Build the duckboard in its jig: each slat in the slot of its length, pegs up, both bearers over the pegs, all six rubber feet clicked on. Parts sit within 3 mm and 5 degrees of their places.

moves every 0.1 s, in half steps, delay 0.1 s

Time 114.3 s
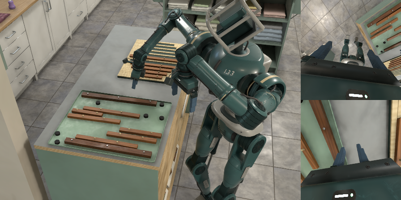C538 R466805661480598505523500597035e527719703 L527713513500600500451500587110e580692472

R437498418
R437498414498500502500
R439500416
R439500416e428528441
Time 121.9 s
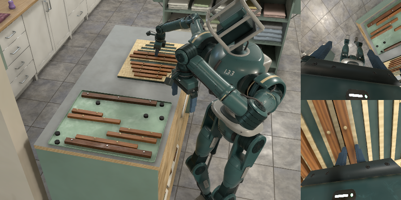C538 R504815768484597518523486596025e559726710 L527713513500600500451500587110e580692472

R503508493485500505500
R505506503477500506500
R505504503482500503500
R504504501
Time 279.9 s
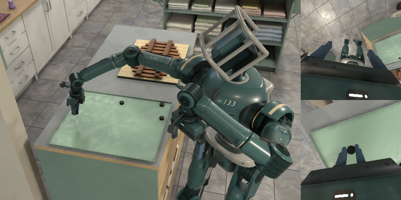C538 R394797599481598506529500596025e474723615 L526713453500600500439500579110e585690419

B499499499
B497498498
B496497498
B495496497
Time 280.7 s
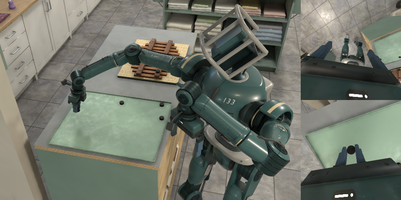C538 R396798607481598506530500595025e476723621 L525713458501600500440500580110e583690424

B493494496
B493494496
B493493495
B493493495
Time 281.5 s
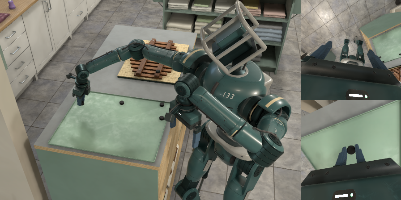C538 R400797621481598507533500595025e480723633 L524713469500600500443500582110e582690432

B492493495
B493493495
B493493495
B493494496
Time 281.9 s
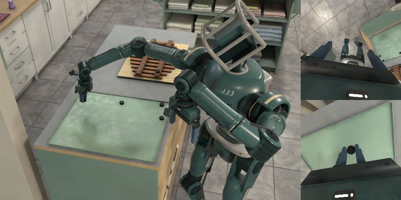C538 R401798628482598507534500594025e482723639 L524713474500600500444500583110e581690437

B494494496
B495495496
B495495497
B495496497
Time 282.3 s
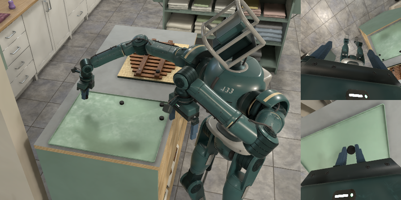C538 R403798633482598507535500594025e484723643 L524713478501600500445500583110e580690440

B496496497
B497497498
B497498499
hold
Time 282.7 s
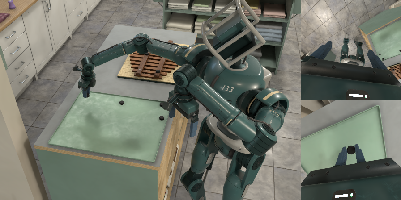C538 R404798636482598507536500593025e485723646 L524713480501600500445500584110e580690442

B499499499
hold
hold
hold
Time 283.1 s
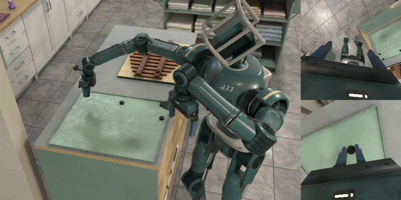C538 R404798637482598507536500593025e485723647 L524713481501600500446500584110e580690443

B499499500
hold
B499499499
B498498498
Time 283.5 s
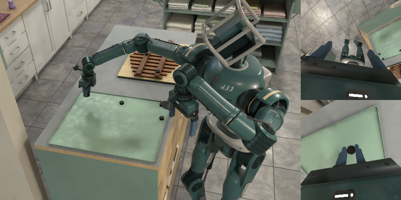C538 R404798638482598507536500593025e485723647 L524713482500600500446500584110e580690443

hold
B498498499
B498498499
B497498498
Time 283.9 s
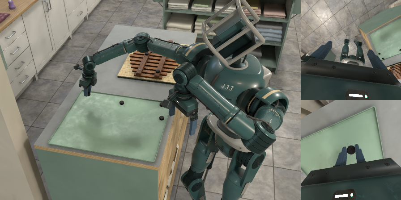C538 R405798640482598507536500593025e486723649 L524713483501600500446500584110e580690444

B497498498
B497497498
B497497498
B497497498
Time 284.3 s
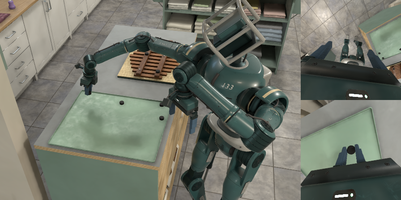C538 R406798642482598507537500593025e487723651 L524713485501600500447500584110e580690446

B497497498
B497497498
B496496498
B496496498
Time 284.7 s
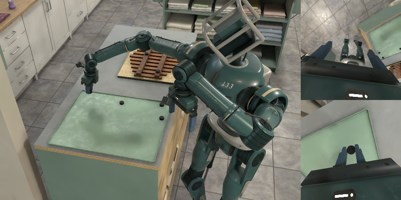C538 R407798646482598508538500593025e488723654 L524713487501600500447500585110e579690448

B496496497
B496497497
B496497498
B496496498
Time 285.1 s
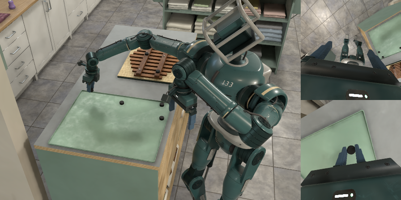C538 R408798649482598508538500592025e489723657 L524713490501600500448500585110e579690450

B496496497
B496496497
B496497498
B496497498
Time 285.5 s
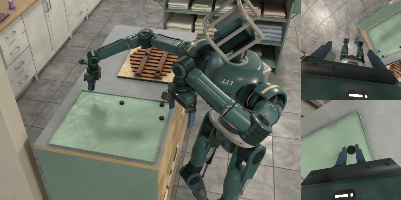C538 R409798653482598508539500592025e490723660 L524713493501600500448500586110e579690453

B496496497
B496496497
B497496498
B497497498
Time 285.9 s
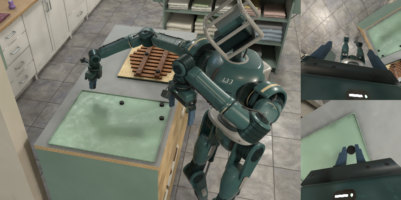C538 R411798657482598508540500592025e492723663 L524713496501600500449500586110e578690455

B497497498
B496497498
B496497498
B497497498
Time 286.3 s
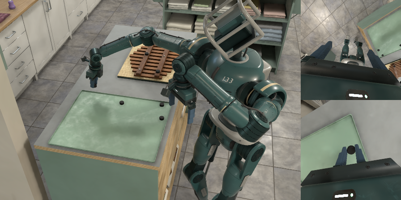C538 R412798660482598508540500592025e493723665 L524713498501600500450500586110e578690457

B498498498
B498498498
B497498498
B497498499
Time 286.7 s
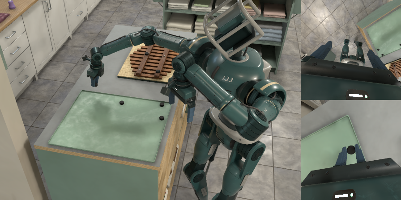C538 R413798662482598508541500591025e494723667 L524713500501600500450500587110e578690459

B498498499
B499498499
B499498499
hold
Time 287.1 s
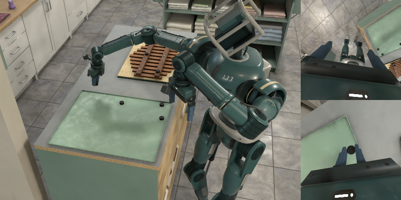C538 R413798664482598508541500591025e494723669 L524713501501600500450500587110e578690460

hold
B499500499
hold
B498499499
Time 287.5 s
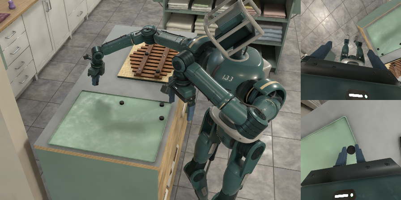C538 R413798664482598508541500591025e495723669 L524713502501600500450500587110e578690460

B495495497
B492492495
B492493495
B495495497
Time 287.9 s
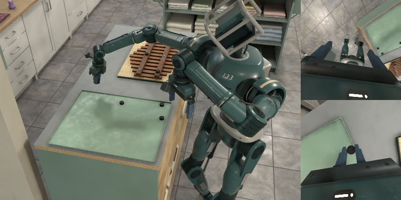C538 R416798670482598508542500591025e497723674 L524713506501600500451500587110e578690464

B496495497
B494490495
B489484491
B485479488
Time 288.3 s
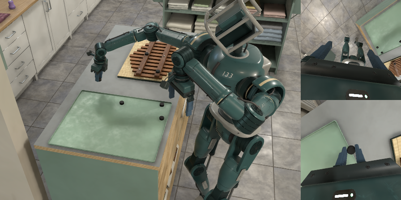C538 R417797678482598509544499590025e499723681 L523714512501600501453500588110e576691469

B481475486
B478471484
B476468482
B475466481
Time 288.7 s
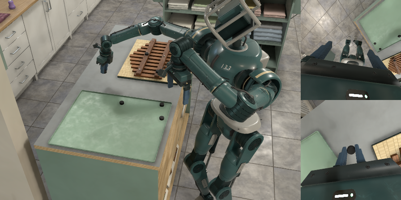C538 R424797701483598510548500588025e506723700 L522713531501600500457500590110e573690485

B474465480
B473465480
B474465480
B475466481
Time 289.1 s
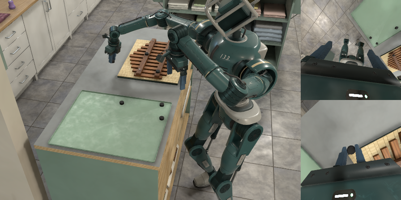C538 R435797731483598511553500585025e516723725 L522713555501600500463500593110e570690506

B477468482
B479471484
B481475486
B484480489
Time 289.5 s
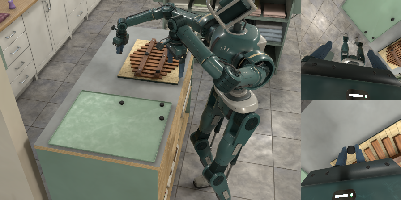C538 R445798755484598511557500582025e525723744 L523713575501600500467500595110e568690523

B488485491
B493490494
B497495497
hold
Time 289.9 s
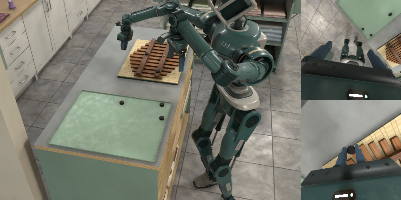C538 R449798764484598512559500581025e529723752 L523713582501600500469500595110e568690530

hold
hold
hold
R517502515501498502500
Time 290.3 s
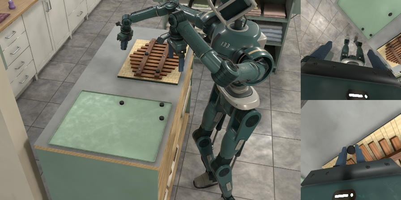C538 R449798763484598512559500581025e529723751 L523713581501600500469500595110e568690530

R537500532502494504500
R557500550502488506500
R569502562504482509500
R575502566505482511500
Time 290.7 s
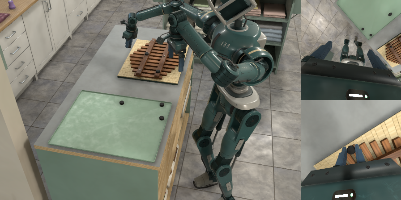C538 R460798773479597513552500586025e543723761 L523713582501600500469500595110e568691530

R578502567504482509500
R578500567504480509500
R578500567504480509500
R578500567505480511500e593506516
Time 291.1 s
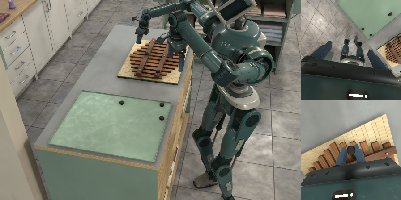C538 R477798788470595512539501592025e563723768 L523713582501600500469500595110e568691530

R578502567505480511500e586512510
R574502563504482509500e580512504
R568504559504484509500
R553510545502490506500
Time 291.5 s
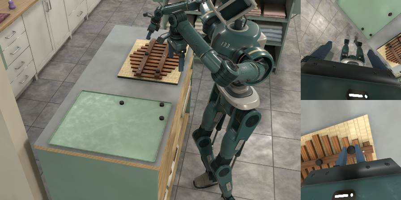C538 R493799802461592510526500597025e580725770 L523714582501600500469500595110e568691530

R531512528501496502500
R514510514
hold
hold
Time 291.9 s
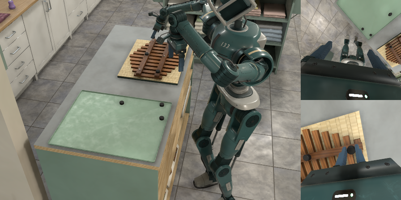C538 R497801806460591510524500597025e583726770 L523713582501600500469500595110e568691530

hold
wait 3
R503516503501500502500
R504528505
R504526505
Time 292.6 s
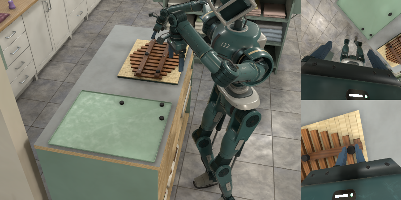C538 R498804806460591510524500597025e582727770 L523713582501600500469500595110e568691530

R500518504
R493510503
R486504504499500498500
R490502502497500488500
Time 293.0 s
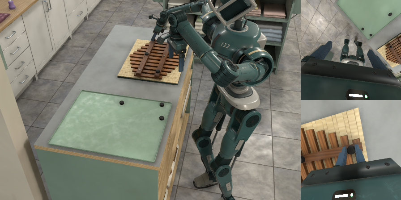C538 R497806807460591510524500597025e580727770 L524713581500600500469500595110e568691530

R496504502495500478500
R500508500496500474500
R503510501496500474500
R503506501495500483500
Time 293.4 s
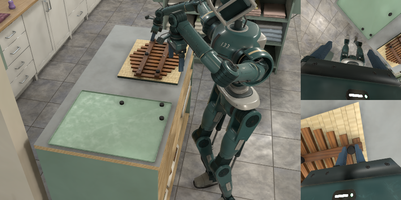C538 R497808807477597506524499597025e569726769 L523713582501600500469500595110e568691530

hold
hold
R500510500
R498516501
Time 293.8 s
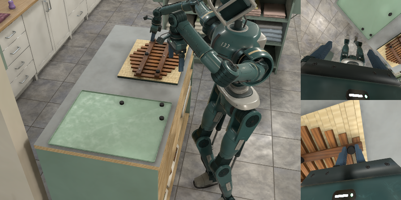C538 R497808807480598505524500597025e567726769 L524713581500600500469500595110e568691530

R498504501
R498494501
R500490500
hold
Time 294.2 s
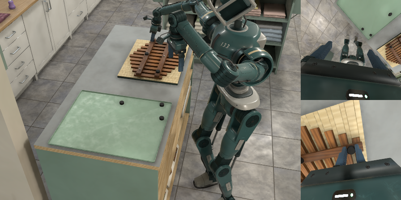C538 R497807807480598506524499597025e568726769 L523713582501600500469500595110e568691530

R500494500
hold
hold
hold
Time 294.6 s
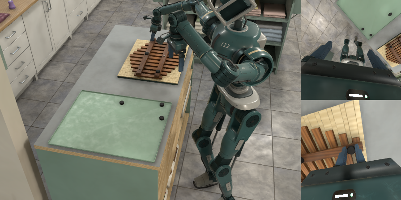C538 R497807807480598506524499597025e568725769 L523713582501600500469500595110e568691530

hold
R500502500
R500506500498500501514
R500506500498500501509
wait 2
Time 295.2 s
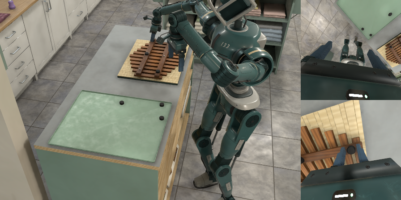C538 R497808807480598505524500597034e567726769 L523713582501600500469500595110e568691530

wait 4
R499502498
hold
hold
R502500499
hold
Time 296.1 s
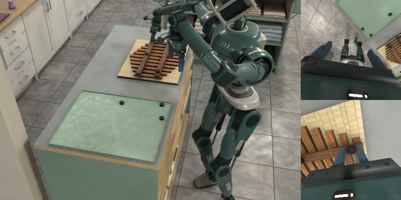C538 R497808807480598505524500597034e567726769 L523713582501600500469500595110e568691530

R500496500
R500476496
R501458487500500500503
R504460453500494500500
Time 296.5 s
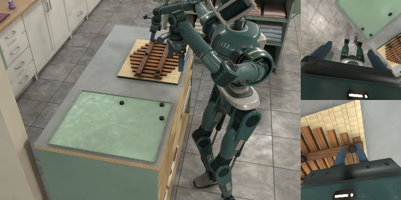C538 R497803806480598505524500597037e570725769 L523713582501600500469500595110e568691530

R504472416500488500500e551498503
R505486396500482500500e544500501
R504496390500476500500e532500500
R506502389500474500500
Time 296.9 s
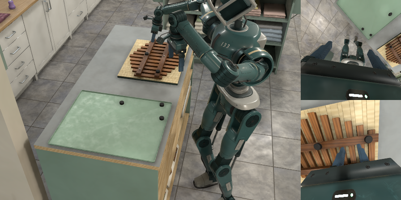C538 R498799785479598503511499599037e580724770 L523713582501600500469500595110e568690530

R508502388500476500500
R508502388499476498500
R505500387497474499500e498496501
R505500392497474499500e494502500
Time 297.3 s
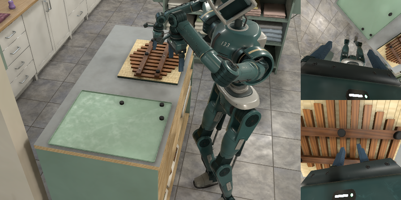C538 R499800761479598499492499600037e581723770 L523714582501600500469500595110e568690530

R506500389500476500500e483500501
R506500389500476500500e474500500
R507500391497476499500
R506500389497474499500
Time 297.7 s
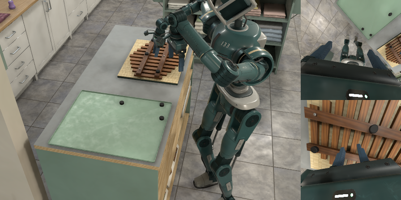C538 R501799737480598495474499596037e576723770 L523713582501600500469500595110e568690530

R507502391500474500500
R507500391500476500500
R507500391500476500500
R507500391500476500500
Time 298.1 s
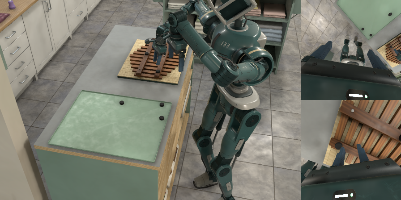C538 R502800713481598492456499590037e562722768 L523713582501600500469500595110e568690530

R507500391499474498500
R507500391497474499500
R507500391498476501500
R507500391500476500500e397502445
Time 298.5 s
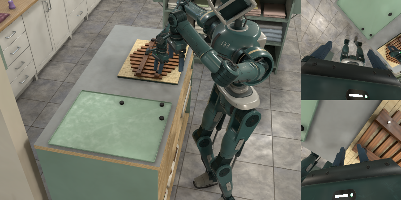C538 R504800688483598488440499580037e542724760 L523713582501600500469500595110e568690530

R507500391500476500500e396496433
R505500392500474500500
R507500391500474500500
R507502391497476499500
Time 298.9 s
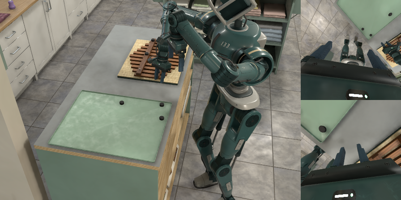C538 R505800664486598486426499567037e521724743 L523713582501600500469500595110e568690530

R508508393497478499500
R506522400500484500500e440516402
R505532413500490500500e454518409
R502540443
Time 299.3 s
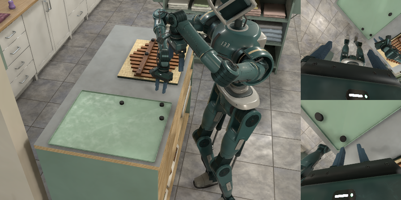C538 R507804643488598484418499557037e508727722 L523713582501600500469500595110e568690530

R500538474
R501524493
hold
hold
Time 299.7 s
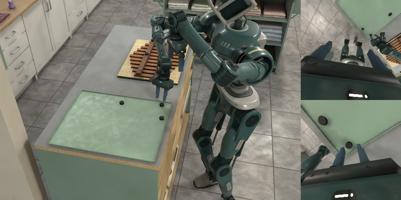C538 R507809639488598484418500557037e506731718 L523713582501600500469500595110e568690530

hold
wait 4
R498498501
hold
hold
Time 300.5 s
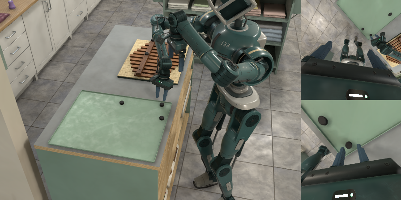C538 R507809639488598484418500557037e506731718 L523713582501600500469500595110e568690530

hold
R502500490501500502500
R505502481500500504500
R506512484
R502524495
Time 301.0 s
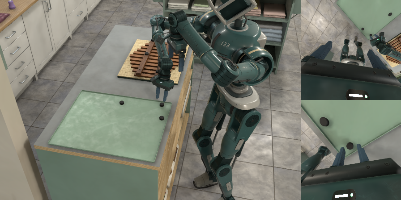C538 R508810637486598484418498557037e506732716 L523713582501600500469500595110e568690530

R500530500
R498532501
R498528501
R500524500
